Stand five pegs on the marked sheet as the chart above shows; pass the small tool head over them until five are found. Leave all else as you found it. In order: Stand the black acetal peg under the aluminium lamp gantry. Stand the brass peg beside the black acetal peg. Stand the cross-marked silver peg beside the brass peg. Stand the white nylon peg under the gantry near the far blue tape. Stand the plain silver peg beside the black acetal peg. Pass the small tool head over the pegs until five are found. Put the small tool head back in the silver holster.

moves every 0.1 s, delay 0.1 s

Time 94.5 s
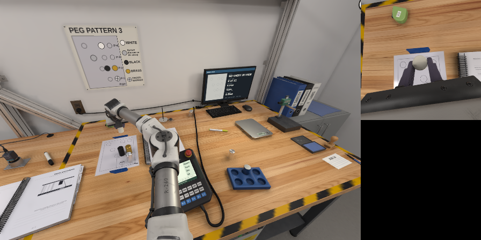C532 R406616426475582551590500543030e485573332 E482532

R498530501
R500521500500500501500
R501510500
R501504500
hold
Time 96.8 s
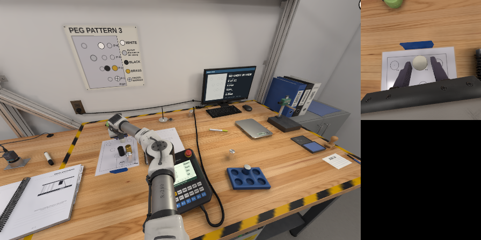C532 R403637427475582551589500545045e481584332 E482532

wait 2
R500491500
R500481500
R503469500500501500500
R509463499500502500520
R523462496500503500500
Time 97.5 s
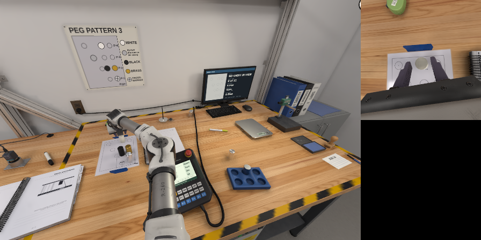C532 R404628427475582552590500544045e482580332 E482532

R538469492499505500500
R550481490499506500500
R554491489500507500500
R556497488500508500500
R556497487500508500500
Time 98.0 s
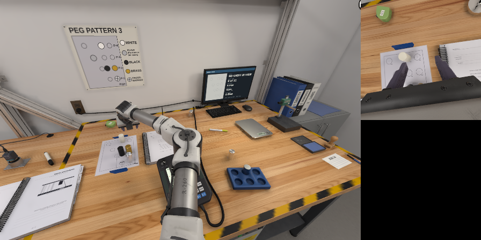C532 R423617423480582553593500536065e503572332 E482532

R557498487499508500500
R557498488499507500500
R557497488499507500500
R556497488500508500500
R556497488500508500500
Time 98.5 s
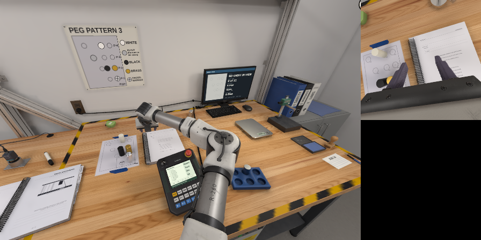C532 R452616416487582556597500523065e528568324 E482532

R556498488500508500500
R556497488499508500500
R556497488499507500500
R556497488500507500500
R556498488500508500500
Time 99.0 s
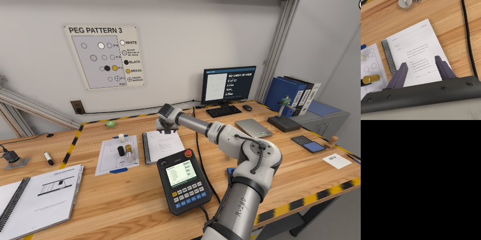C532 R481614409495582557600500510065e548566312 E482532

R555497488500508500500
R555497488499508500500
R556498488500507499500
R556499488500507499500
R556499488500508500500
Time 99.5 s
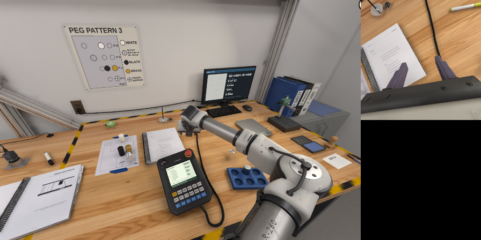C532 R513613402503582557600499495065e563565297 E482532

R555499488500508500500
R556500488500508500500
R556502488500508500500
R556502488500507500500
R556503487499507500500
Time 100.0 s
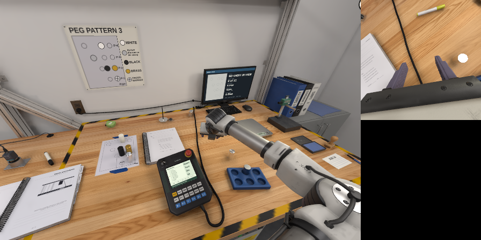C532 R539613396510582556598500482065e572566281 E482532

R555505487500508500500
R553508488500508500500
R543516491500506500500
R530523493500504500500
R516524496
